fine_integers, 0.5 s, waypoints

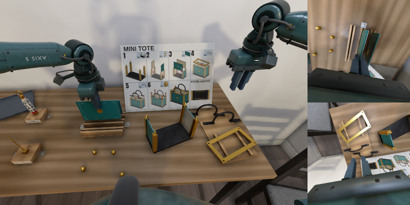R 463 -353 221, 0 -1 -100, 5 100 -1, 17. L 541 137 129, 0 0 -100, 100 -9 0, 4. Base. Head -9 43. Camera 111 -13 522, 72 -11 -69, -15 -99 0
46315,-35262,22142,739,31376,-136,1706,54132,13650,12871,-23214,-21144,22,369,0,0,0,-1542,7576

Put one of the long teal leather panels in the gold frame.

46385,-35313,22153,739,31371,-132,1706,52529,9852,22871,-23197,-21141,29,6,-14,6,0,-1698,7571
